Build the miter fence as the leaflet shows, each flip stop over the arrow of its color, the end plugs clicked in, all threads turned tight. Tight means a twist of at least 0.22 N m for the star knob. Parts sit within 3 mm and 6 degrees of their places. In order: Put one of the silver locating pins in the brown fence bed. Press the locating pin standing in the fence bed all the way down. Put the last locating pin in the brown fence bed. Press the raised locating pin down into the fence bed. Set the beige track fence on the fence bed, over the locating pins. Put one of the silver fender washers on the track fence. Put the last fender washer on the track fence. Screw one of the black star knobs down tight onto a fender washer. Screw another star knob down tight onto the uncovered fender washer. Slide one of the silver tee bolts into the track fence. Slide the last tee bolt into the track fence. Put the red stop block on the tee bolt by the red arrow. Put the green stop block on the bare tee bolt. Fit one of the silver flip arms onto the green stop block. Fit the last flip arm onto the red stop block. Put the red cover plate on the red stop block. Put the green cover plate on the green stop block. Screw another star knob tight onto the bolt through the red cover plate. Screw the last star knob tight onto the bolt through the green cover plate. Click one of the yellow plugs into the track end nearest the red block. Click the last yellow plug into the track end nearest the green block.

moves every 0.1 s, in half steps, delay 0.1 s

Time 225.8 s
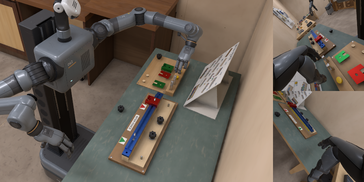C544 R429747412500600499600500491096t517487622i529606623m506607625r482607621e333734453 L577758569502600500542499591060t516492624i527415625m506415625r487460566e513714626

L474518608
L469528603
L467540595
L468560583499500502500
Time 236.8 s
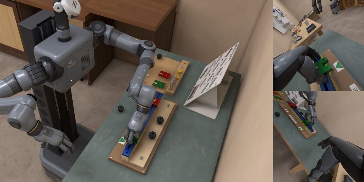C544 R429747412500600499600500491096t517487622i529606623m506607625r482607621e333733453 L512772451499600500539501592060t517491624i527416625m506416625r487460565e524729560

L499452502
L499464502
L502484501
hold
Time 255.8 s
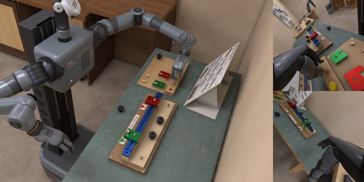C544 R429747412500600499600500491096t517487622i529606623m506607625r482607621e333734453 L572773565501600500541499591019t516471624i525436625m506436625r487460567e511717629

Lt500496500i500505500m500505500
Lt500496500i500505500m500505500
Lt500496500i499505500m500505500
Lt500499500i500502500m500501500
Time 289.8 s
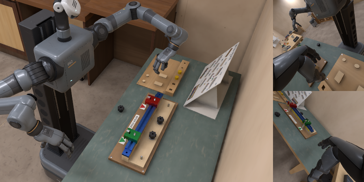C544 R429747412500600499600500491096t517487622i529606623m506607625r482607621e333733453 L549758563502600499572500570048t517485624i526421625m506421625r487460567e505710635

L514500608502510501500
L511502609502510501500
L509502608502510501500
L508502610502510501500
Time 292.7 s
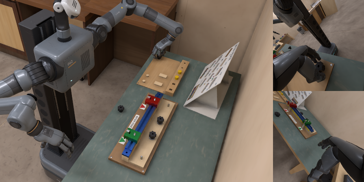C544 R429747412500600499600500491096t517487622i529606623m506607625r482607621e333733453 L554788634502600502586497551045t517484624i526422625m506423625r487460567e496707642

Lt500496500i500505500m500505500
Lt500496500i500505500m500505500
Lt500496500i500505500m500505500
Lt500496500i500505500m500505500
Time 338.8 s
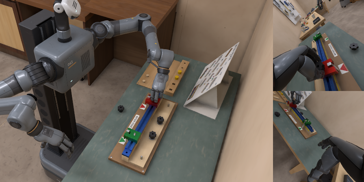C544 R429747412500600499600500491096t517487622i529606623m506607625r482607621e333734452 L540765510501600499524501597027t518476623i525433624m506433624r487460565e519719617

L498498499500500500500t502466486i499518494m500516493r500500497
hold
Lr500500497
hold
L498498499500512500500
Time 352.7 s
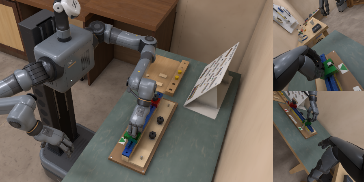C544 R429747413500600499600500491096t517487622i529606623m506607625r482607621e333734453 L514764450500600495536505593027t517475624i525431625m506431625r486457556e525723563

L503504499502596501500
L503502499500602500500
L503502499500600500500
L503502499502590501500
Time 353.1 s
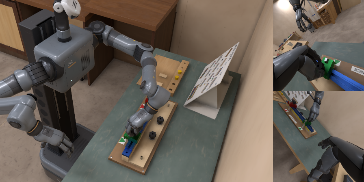C544 R429747412500600499600500491096t517487622i529606623m506607625r482607621e333734453 L514764450497600496587504549027t518475624i525431625m506431624r486457556e519724548

L501502498502574501500
L500502500501550498500
L499502502501522498500t500481494
hold
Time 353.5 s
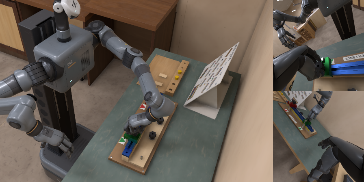C544 R429747412500600499600500491096t517487622i529606623m506607625r482607621e333734453 L514764450496600497600504504027t518475624i525431625m506431624r486457556e504718528

hold
Lt501482496m500510497
L498502499t501491499i500504499m500505499
L497502496501498498500t501500500i500499500m500501500
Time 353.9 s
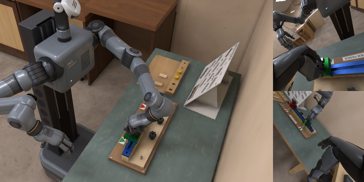C544 R429747412500600499600500491096t517487622i529606623m506607625r482607621e333734453 L514764450496600498600504503027t516475623i525432625m506431625r486457556e503718527

L489502486502494496500t500501500m500499500
L478502473503490495500t500501500i500498500m500498500
L466502465502484496500t500501500i500498500m500497500
L457500466499478497500t500500499i500496500m500496500e513504509
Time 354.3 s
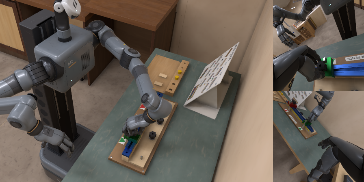C544 R430747412500600499600500491096t517487622i529606623m506607625r482607621e333734453 L511765447498600499600502509035t517481624i526430625m506430625r486457556e501717525

L455500483498474499500t500502499i501493500m500494500r500501504
L459498506500474500500r500502506
L472498524499474502500t501503500r500503507
L486500536499474502500i500499500r500501506
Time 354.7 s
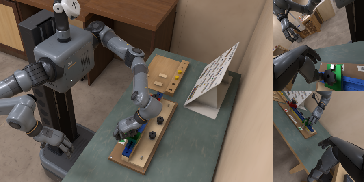C544 R429747412500600499600500491096t517487622i529606623m506607625r482607621e333734453 L502764444499600499596501526043t513483623i526423625m506424625r487459561e507720531

L507502539500472500500t505502501r500500504
L528502537500472500500t505505501r500500503
R504500502 L545504521501472503500t504507501r500500502
L552504500501472503500t501507500
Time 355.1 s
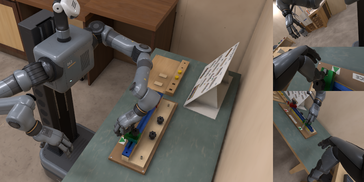C544 R429747412500600499600500491096t517487622i529606623m506607625r482607621e333734453 L504764451500600499589501545042t519481624i526423625m506423625r487460566e517723544

L544502476500474500500t499505500
L528500458500476500500
L509498453500476500500t497500500e484486474
R496500498 L491498452498474499500t497497500
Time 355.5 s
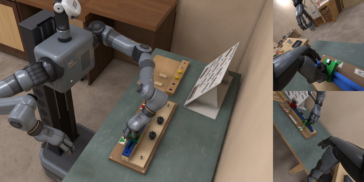C544 R430747412500600499600500491096t517487622i529606623m506607625r482607621e333734452 L513765446499600499579501561049t519489624i526423625m506423625r487460567e517723544

R497500501 L474500464498474499500t497495500
L461500480498476499500t499492500
L463500501500476500500t501492500
L468500522500474500500t504492500
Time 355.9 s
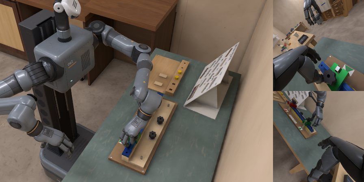C544 R429748412500600499600500491096t517487622i529606623m506607625r482607621e333734453 L508765439500600499566501575048t512487623i526423625m506423625r487460567e516721542

R501498503 L481502537500474500500t507495500
L498502546500472500500t508502501
L525504542499472502500t506507501e525494556
L543506529499474502500t503509501
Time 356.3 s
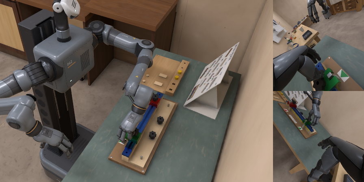C544 R429747412500600499600500491096t517487622i529606623m506607625r482607621e333733453 L505764445500600499551501586036t519475623i526423625m506423625r487460567e521721551

R504502500 L551504506500474500500t501508501
R501502498 L549504487500474500500t497508500
L537502467500474500500t494504500
R499500497 L520502456500476500500t493499500
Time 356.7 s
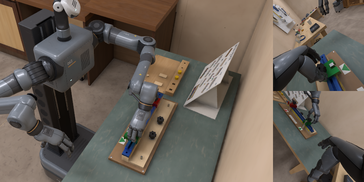C544 R429747413500600499600500491096t517487622i529606623m506607625r482607621e333733453 L515765446500600499533501595050t522489624i526423625m506423625r487460567e523720557

L499500454500476500500t495495500
L480500460500476500500t497492500
L464500479498474499500t500491500
R497500501 L458500499499474497500t502492500e503484504
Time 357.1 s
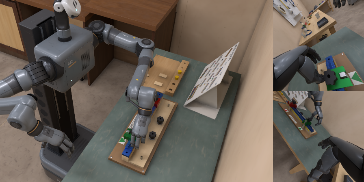C544 R430747412500600499600500491096t517487622i529606623m506607625r482607621e333733453 L515765437499600499515501599048t512488624i526423625m506423625r487460567e521719550

L465502520500474500500t506495500
L477502540500474500500t507502500
L499504549500472500500t506508501
L523506548500472500500t503511501
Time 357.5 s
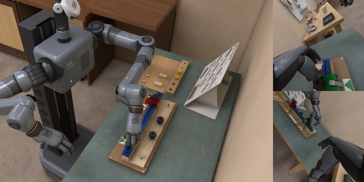C544 R429748412500600500600500491096t517487622i529606623m506607625r482607621e333734453 L509764441500600499496501600035t518475623i526423625m506423625r487460567e522716553

R505498503 L542504533502474501500t500510501
L552504518502474501500t497509501
L552504495500474500500t494506500
L543502477501476498500t494500500
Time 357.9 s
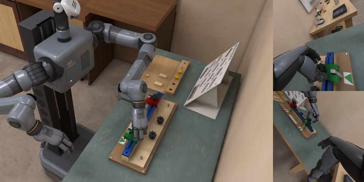C544 R429747412500600499600500491096t517487622i529606623m506607625r482607621e333734452 L517765447500600499476501597050t521489624i526423625m506423625r487460567e525717560

L524502463501476498500t495495500
L503500459500476500500t497492500
L482500466500474500500t500490500
R496500498 L465500475498474499500t504490500
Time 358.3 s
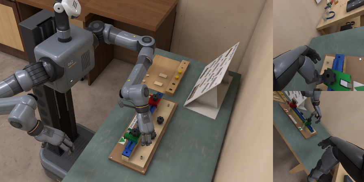C544 R430747412500600499600500491096t517487622i529606623m506607625r482607621e333734452 L522765440499600500459500591050t510489623i526423625m506423625r487460567e522717553

R494500499 L453500496498474499500t508493500e492492480
L455502517501474498500t508499500
L469504538501474498500t506507501
R502498505 L493504553500474500500t503511501
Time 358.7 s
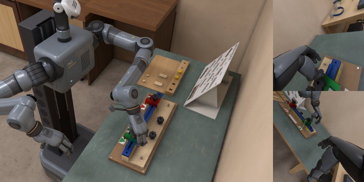C544 R429748412500600499600500491096t517487622i529606623m506607625r482607621e333734453 L514765439500600500443500582033t519473622i526423625m506423625r487460567e520716549

L520504553500474500500t499512501
R507498504 L539504543500474500500t497510501
L550504526503474499500t494506501
L552502504503474499500t494500500
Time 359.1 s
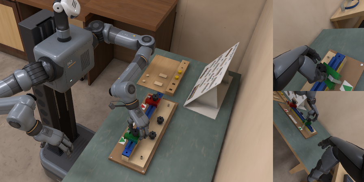C544 R429747412500600499600500491096t517487622i529606623m506607625r482607621e333734453 L518765449500600499428500569049t521489624i526423625m506423625r487460567e523717554

L540500483500474500500t495496500
R498502499 L524500467500474500500t497493500
L503500463501476498500t500491500
L484500465501474498500t503491500e474490446
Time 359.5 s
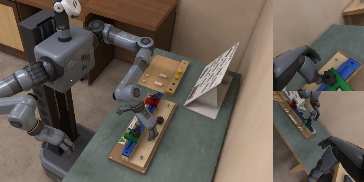C544 R430747413500600499600500491096t517487622i529606623m506607625r482607621e333734452 L526766446500600500416500554049t512488623i526423625m506423625r487460567e521717550

R497500496 L463500476500474500500t506494500
L452502493500474500500t507500500
R496500500 L451504515501476498500t506506501
L453506534501476498500t504512502
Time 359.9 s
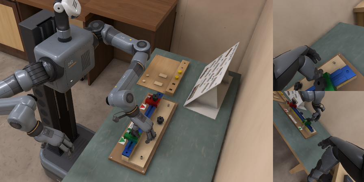C544 R429748412500600499600500491096t517487622i529606623m506607625r482607621e333734453 L521765442499600500407499536031t517470622i526423625m506423625r487460567e516716541

L462506543500480500500t500517502
R502496505 L475504544500486500500t495518502
L492500525500492500500t496511500
R504500500 L498502508t497501500
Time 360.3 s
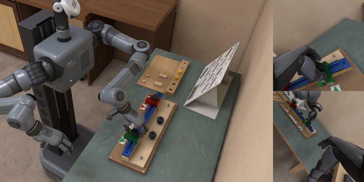C544 R429747413500600499600500491096t517487622i529606623m506607625r482607621e333734453 L513766450500600499403500524047t520486624i526423625m506423625r487460567e516717542

Lt497497500
Lt497495500
L500502500t497495500
hold
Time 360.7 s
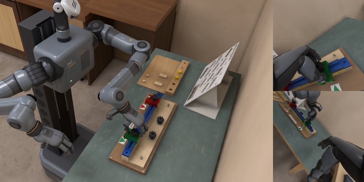C544 R429748412500600499600500491096t517487622i529606623m506607625r482607621e333734453 L513766449499600500403499523046t518486624i526423625m506423625r487460567e516717542

Lt497496500
R500500500 L501502503t497497499
L501502503t497497499
Lt497498499
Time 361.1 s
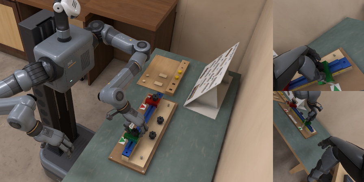C544 R429747412500600499600500491096t517487622i529606623m506607625r482607621e333734453 L513766449499600500403499523043t518483624i526423625m506423625r487460567e516717542

hold
Lt497499500
Lt499500500
hold
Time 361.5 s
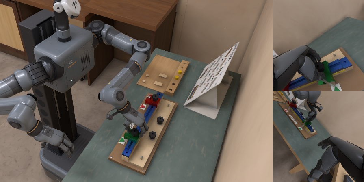C544 R429747412500600499600500491096t517487622i529606623m506607625r482607621e333734453 L514766450499600500403499523042t515481623i526423625m506423625r487460567e516717542

Lt500502501
hold
Lt501498501i500503500m500504500
Lt502495500i500505500m500505500
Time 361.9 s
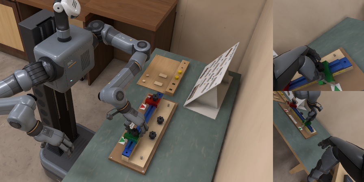C544 R429747412500600499600500491096t517487622i529606623m506607625r482607621e333734453 L514766450499600500403499523042t515482624i526423625m506423625r487460567e516717542

L500502500501502498500m500505500
Lt501495500i500505500m500506500
L500500500500502500500t500501500i500505500m500506500
Lt500502500i500505500m500506500
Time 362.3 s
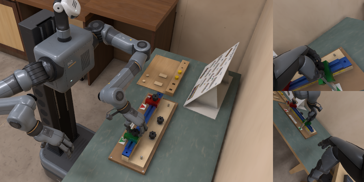C544 R429747412500600499600500491096t517487622i529606623m506607625r482607621e333734453 L513766450500600501403500524031t517476624i526429625m506430625r487460567e516717542

L498500499500508500500t500499500i500501500m500501500
L497498496500524500500t501492499i500501500m500502499r500500499
L497496496497544501500t501485497i500503499m500504498r500500497
L498496499497566501500t501488498e528490555
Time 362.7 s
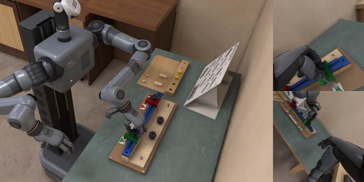C544 R429747412500600499600500491096t517487622i529606623m506607625r482607621e333734453 L513766449500600501407499537029t517476624i526430625m506431625r487460566e517717544

L499498502499584502500t501490498r500500497
L499498502500590500500t501489498i500505499m500507498r500500497
L499498502500590500500t501488497i500506499m500507497r500500497
L499498502500590500500t501486497m500508497r500500497e516496544
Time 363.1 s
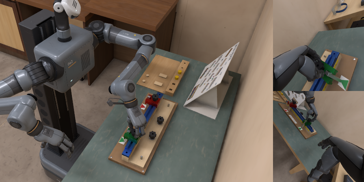C544 R429747412500600499600500491096t517487622i529606623m506607625r482607621e333734453 L513765450500600500445500584028t517475624i526431625m506431625r487460562e523716556

L500498500499588502500r500500497
L500498500499574502500
L500498500497556501500r500499497
L500498500498532499500
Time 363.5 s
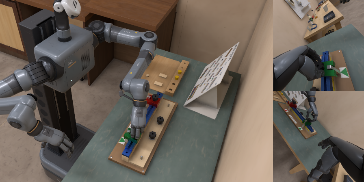C544 R429747412500600499600500491096t517487622i529606623m506607625r482607621e333733453 L514765450500600499501501600028t517475624i526431625m506431625r487460559e526716563

hold
Lt500486496r500499499
L498498499
hold
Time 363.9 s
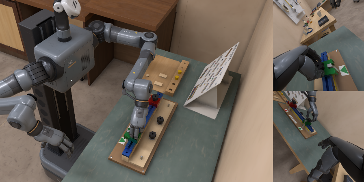C544 R429747412500600499600500491096t517487622i529606623m506607625r482607621e333733453 L514765450500600499510501599028t517475624i526431625m506431625r487458557e526716563

hold
L498498499500524500500
L500498500500548500500
L500498500500570500500
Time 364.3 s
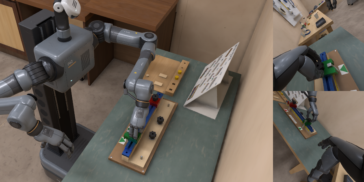C544 R429747412500600499600500491096t517487622i529606623m506607625r482607621e333733453 L514765450500600499522501598028t516475623i526431625m506431625r487458557e525717562

L500498500500584500500
L500496500500590500500
L500498500500592500500
L501498498500592500500
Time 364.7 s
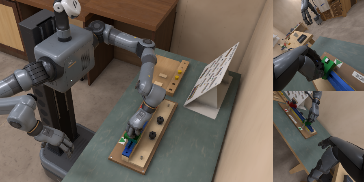C544 R429747412500600499600500491096t517487622i529606623m506607625r482607621e333733453 L514766450500600498574501567028t516475623i526431625m506431625r487458557e522721553

L501496498501588498500
L501498498501576498500
L498498499503560499500
L497498501503534499500
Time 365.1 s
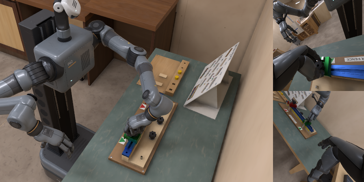C544 R429747412500600499600500491096t517487622i529606623m506607625r482607621e333733453 L514766450498600498599502513028t518475623i526431625m506431625r487458557e509719533

hold
hold
Lt499490498i500505499m500505498r500499500
L500496500501498498500t500497500i500502500m500502500r500499500
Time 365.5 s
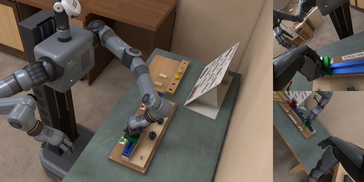C544 R430747412500600499600500491096t517487622i529606623m506607625r482607621e333733453 L514766450498600499600502504028t517475623i526431625m506432625r487458557e503717527

Lt500501500i500499500m500499500r500501500
L500498500500494500500t500501500i500499500m500499500r500501500
L500498500500474500500t500501500i500498500m500498500e538506540
L499500502500448500500t500502500i500497500m500497500
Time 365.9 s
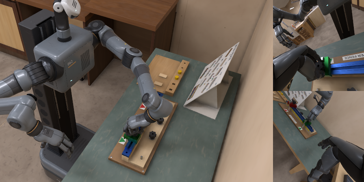C544 R429747412500600499600500491096t517487622i529606623m506607625r482607621e333733453 L513766450499600499600501508032t518478624i526430625m506431625r487458557e504718527

L500502504500422500500t500505500i501494500m500493500r500500502
L500500504500404500500t500506500i501494500r500501505e571508606
L498500504500396500500r500500506
L497502501497398501500t499502500r500501506
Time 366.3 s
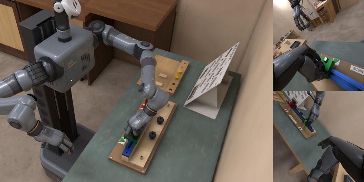C544 R429747412500600499600500491096t517487622i529606623m506607625r482607621e333734453 L514765450500600500577500564043t517483624i526424625m506424625r487459560e519720546

L496502500497404501500r500501505
L497502501499412502500t500499500r500501504
L500500500500414500500t500499500
L499500497498410499500
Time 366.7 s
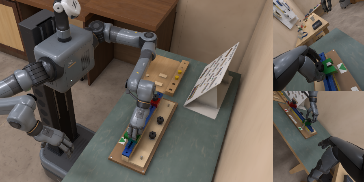C544 R429747412500600499600500491096t517487622i529606623m506607625r482607621e333734453 L514765450500600500518500598044t517484624i526423625m506423625r487460566e525715561

L499498497498406499500
L498500499500402500500
L499500497500396500500
L500500496498392499500
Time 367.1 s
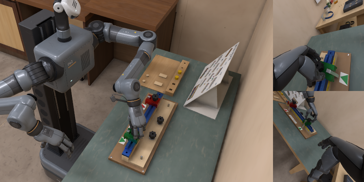C544 R429747412500600499600500491096t517487622i529606623m506607625r482607621e333734453 L513765450499600500449499586044t517483624i526423625m506423625r487460566e525713560

L502500496499398497500
L501500498501414498500
L499502497503434499500
L500502500503462499500t502499500
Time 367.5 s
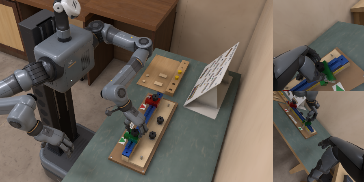C544 R429747412500600499600500491096t517487622i529606623m506607625r482607621e333734452 L513765449499600499406500534045t516484624i526423625m506423625r487460566e519714546

hold
hold
hold
Lt500496500i500504500m500504500
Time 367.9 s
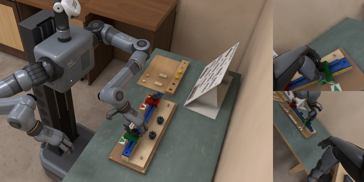C544 R429747412500600499600500491096t517487622i529606623m506607625r482607621e333734453 L513765449499600500403499523044t517483624i526423625m506423625r487460566e516715542

L499500497500502500500t499495500i499506500m500506500
hold
L500500500500502500500t500496500i499506500m500506500
L501500503500502500500t500496500i499506500m500506500
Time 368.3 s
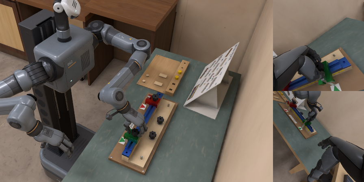C544 R429747412500600499600500491096t517487622i529606623m506607625r482607621e333734453 L513765449499600500403499524034t517479624i526428625m506429625r487460566e516715542

L499500502500506500500t500496500i499506500m500501500
L497500501500522500500t500499500i500502500m500502499e510492516
L497498501500542500500t500494499i500504499m500505498r500500499
L499498502499564502500t501489497i500506498m500508497r500500497
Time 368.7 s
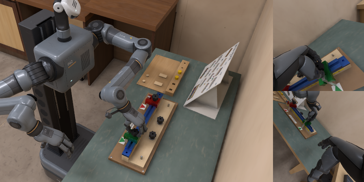C544 R429747412500600499600500491096t517487622i529606623m506607625r482607621e333733453 L513765449500600500407500536030t517477624i525431626m506430625r487460566e517714544

L499500502499582502500t501486497i499508498m500509497
L499500502500590500500t500487497r500500497e529498567
L499500502500590500500r500500497
L499500502499590502500r500500497
